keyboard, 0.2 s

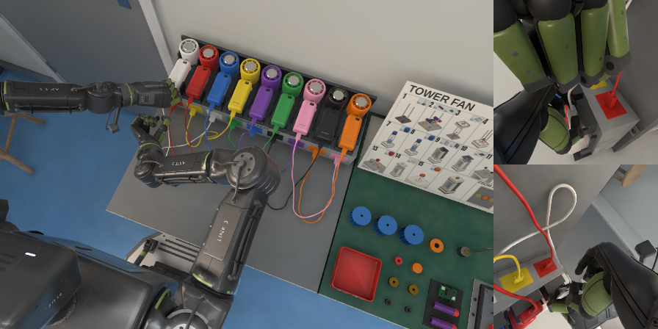R -247 853 438, 34 10 94, -82 53 24, 6, tips 18 32 107, 18 62 108, 6 44 74, -10 40 66, -21 39 59. L -223 853 527, 29 57 77, -93 0 36, 0, tips 17 -37 105, 19 -57 107, 6 -45 62, -10 -43 56, -22 -42 51. Base. Camera 951, 1 95 32, 100 -1 0

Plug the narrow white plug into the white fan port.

R> d2 f2 w5
